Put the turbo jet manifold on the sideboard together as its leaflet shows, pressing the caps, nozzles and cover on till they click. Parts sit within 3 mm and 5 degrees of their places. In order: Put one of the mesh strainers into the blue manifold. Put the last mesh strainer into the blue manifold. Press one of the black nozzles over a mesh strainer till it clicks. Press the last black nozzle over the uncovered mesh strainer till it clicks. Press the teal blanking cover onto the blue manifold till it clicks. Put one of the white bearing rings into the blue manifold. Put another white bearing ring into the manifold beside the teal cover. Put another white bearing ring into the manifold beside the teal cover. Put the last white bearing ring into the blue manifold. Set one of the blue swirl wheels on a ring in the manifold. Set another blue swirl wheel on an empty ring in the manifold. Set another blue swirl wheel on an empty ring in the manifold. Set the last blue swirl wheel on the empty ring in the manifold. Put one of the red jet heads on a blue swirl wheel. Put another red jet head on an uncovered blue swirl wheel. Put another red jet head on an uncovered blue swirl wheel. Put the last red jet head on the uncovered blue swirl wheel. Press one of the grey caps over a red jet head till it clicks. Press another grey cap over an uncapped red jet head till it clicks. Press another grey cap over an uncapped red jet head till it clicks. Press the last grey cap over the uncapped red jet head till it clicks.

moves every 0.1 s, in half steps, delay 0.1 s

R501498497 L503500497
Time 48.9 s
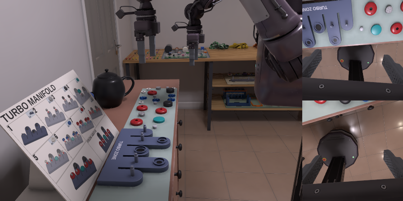C521 R543563532500600500528500596110e612480563 L494544467500600500528500596110e545473408

R501494497 L503494497
R503484497e495486498 L501484497e498488505
R503470497e496470500 L501470497e495472504
R504458498e495458498 L503458497e497462503
R504450498e497456497 L503450497e501458508
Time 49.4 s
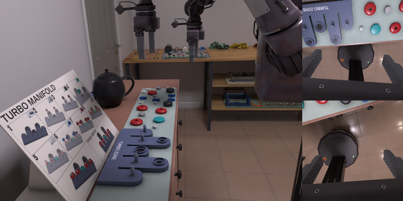C521 R543557532500600500528500596110e613474563 L494538467500600500528500596110e545468408

R501448497e496454495 L504448498e502458510
R501454497e494456496 L504454498e499460507
R501458497e493458499 L501460497e497462503
R501458497e495458498 L500460496e498462505
R501458497e495460498 L500460496e498462505
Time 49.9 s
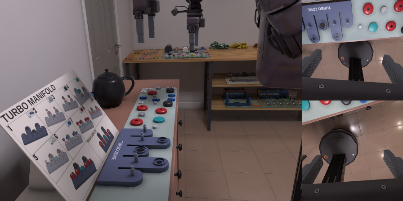C521 R543545532500600500528500596110e613462563 L494525467500600500528500596110e546456409

R503460497e494460501 L503460497e497462503
R503460497e493458499 L504460498e497462503
R503458497e495458498 L503458497e498462505
R501458497e495460498 L503460497e498462505
R501466497e492462501 L503468497e494466502
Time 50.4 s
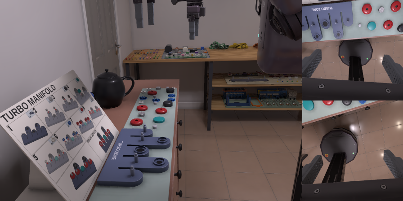C521 R543534532500600500528500596110e613453563 L494515467500600500528500596110e546447409

R503480497e490472502 L501480497e491474499
L501494497
hold
hold
hold
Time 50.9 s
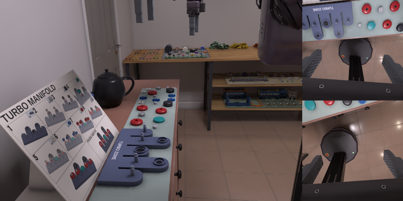C521 R543531532500600500528500596110e612448563 L493512467500600500528500596110e545441408

hold
B500500502
R501498497 B500500509
B500499519
B501499529
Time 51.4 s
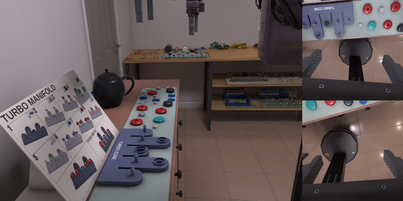C521 R542531531500600500526500596110e611448563 L494512465500600499526500596110e545441407

B501499539
B501499548
B501498556
B501498563
B501498569
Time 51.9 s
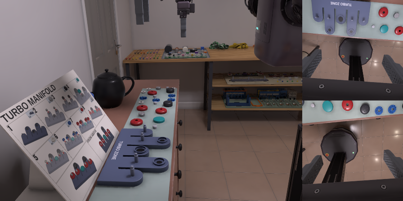C521 R527531514500600500506500600110e588448560 L493512440500600500506500600110e556441393

B501497573
B501497576
B502497577
B502498578
B501498577
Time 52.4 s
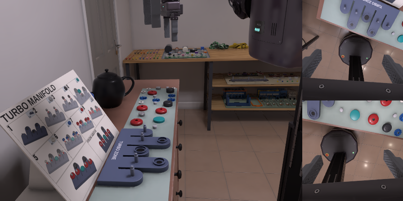C521 R514531490500600500480500598110e564448550 L500512409500600500480500598110e571441382

B501498574
B501497570
B501498564
B501498557
B501498550
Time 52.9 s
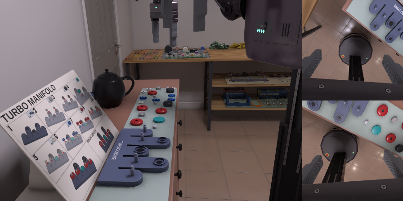C521 R508531461500600500455500589110e539448532 L516512379500600500455500589110e592441372

B501498542
B501499532
B501500522
B500500511
hold
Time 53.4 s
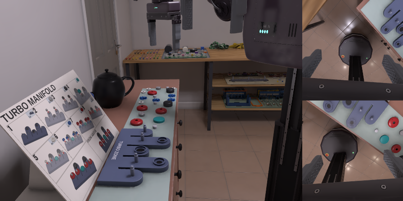C521 R507531446500600500443500582110e527448520 L526512367500600500443500582110e605441369

hold
hold
hold
hold
hold
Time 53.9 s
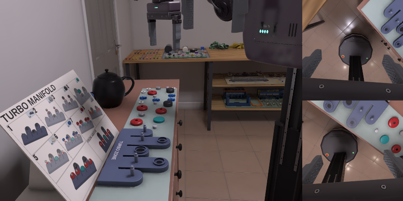C521 R507531447500600500444500583110e527448520 L526512368500600500444500583110e605441369

hold
hold
hold
R503498501
R499498503
R491496508499502503500
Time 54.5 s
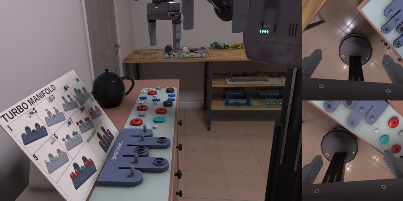C521 R507531447500600500444500583110e527448520 L526512367500600500443500583110e605441369

R482494514498504505500
R476492521498506505500e510498513
R469492529496506506500e516498517
R461490536497508508500e516500523
R457488542496510510500e515504526
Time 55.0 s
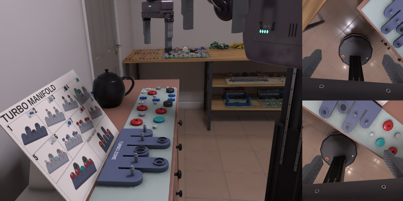C521 R501530452497600498447500585110e530448524 L526512367500600500443500583110e605441369

R454490550496510510500e518506532
R453492557495510509500e519510535
R451494564495510509500e520514537
R452496572496510510500e523516538
R457500577498512510500e524520540
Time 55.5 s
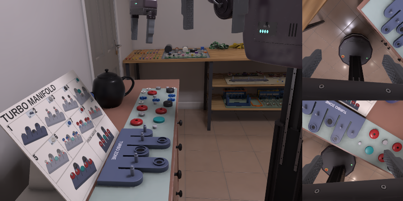C521 R486528468487599493456500590110e537452538 L526512367500600500443500583110e605441369

R462508579497512508500e520526542
R467516581496510506500e520532542
R472524582498508505500
R477532579497506503500
R486540573e511544537
